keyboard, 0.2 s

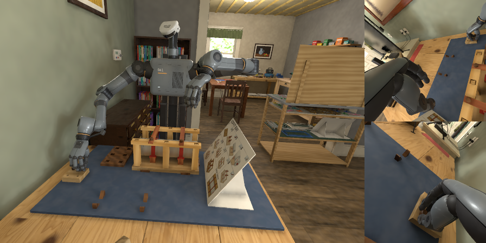R -471 550 768, 0 100 0, -3 0 -100, 9, tips 17 32 123, 24 56 125, 6 59 125, -13 51 121. L 58 198 790, 0 100 -1, 65 1 76, 36, tips 17 -21 124, 26 -73 125, 6 -73 125, -15 -73 121. Base. Camera 1322, 2 34 94, 100 -5 0

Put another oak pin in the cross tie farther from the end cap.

R> r8 w1 x9 index 0 -2 0 middle 0 -2 -1
